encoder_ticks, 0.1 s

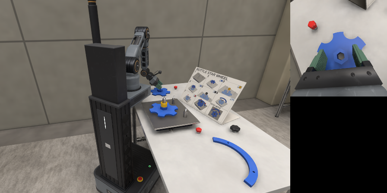R joints -13 45 129 -93 48 -8, 424 -61 63, 28 -70 -66, -93 -37 0, 72. Torso joints 578. Base. Camera -823 -687 607, 76 48 -42, 54 -84 0
1905,2561,3510,986,2593,1952,72,578,0,0,2048

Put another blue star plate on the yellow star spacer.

1908,2587,3500,968,2594,1974,59,578,0,0,2048
